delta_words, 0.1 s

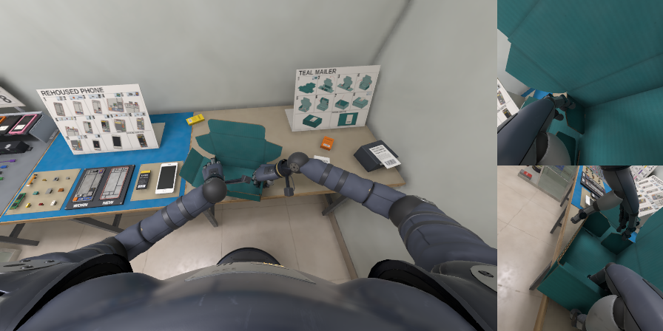R 61 662 319, 0 100 1, -98 -1 20, 5, tips 15 39 122, 21 59 124, 4 60 123, -12 67 121, -28 61 109. L -119 626 333, -4 99 14, 26 14 -95, 96, tips 14 26 115, 21 -119 116, 3 -126 114, -12 -114 117, -29 -111 97. Base. Head 1 57. Camera 1508, 0 84 54, 100 0 0

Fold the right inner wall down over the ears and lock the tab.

R left 1 tipaway 0 close 5t502518493i499487496m500495499r500497500l500499500 L down 4 near 1 tipnear 1t501500500i500500500m500506503r500500500l500500500 E499500
